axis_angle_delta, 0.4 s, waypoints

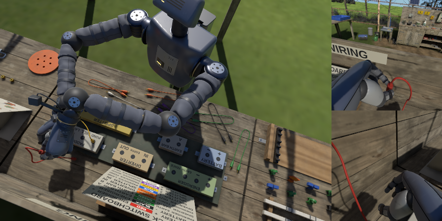R 740 -143 146, 42 52 -74, 78 -63 0, 17, tips 15 25 124, 15 69 125, 6 44 74, -10 40 66, -22 39 59. L 742 -14 397, 54 -41 -74, -63 -77 -4, 3, tips 15 -34 124, 16 -59 126, 6 -45 63, -10 -43 56, -22 -42 51. Base. Camera 640 349 1081, -38 -21 -90, -64 76 9

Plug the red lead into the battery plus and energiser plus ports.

right position: 0.3 -0.4 -3.1; rotation: 0.20 -0.65 -0.73 0.2; gripper: 1.7; thumb: 0.0 0.0 -0.1; index: 0.0 -0.1 0.0; middle: 0.0 -0.1 0.0; ring: 0.0 0.0 0.0; little: 0.0 0.0 0.0
left position: 0.5 -0.7 0.1; rotation: -0.81 0.59 0.00 2.1; gripper: 0.0; thumb: 0.1 -1.2 -0.3; index: 0.2 1.2 -0.4; middle: 0.0 0.0 0.0; ring: 0.0 0.1 0.1; little: 0.1 0.0 0.0
base: 0.0 0.0 0.0
